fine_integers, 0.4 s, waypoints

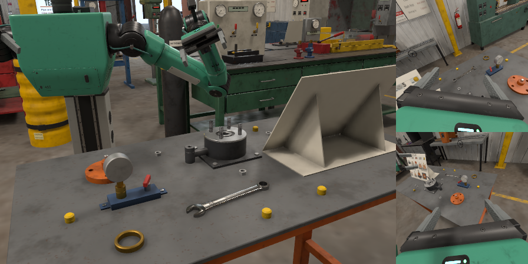R 443 -87 336, 47 71 -53, 82 -58 -4, 110. L 444 479 315, 93 1 -36, -14 -90 -40, 110. Base. Camera 1394 375 426, -94 8 -35, 9 100 -2
44283,-8746,33643,-21348,-10726,-11591,11000,44448,47891,31484,-23397,5147,-16075,11000,0,0,0

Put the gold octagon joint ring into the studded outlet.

44505,-8052,33599,-21406,-10767,-11540,11000,44673,48557,31120,-23443,5127,-16093,11000,16,8,4
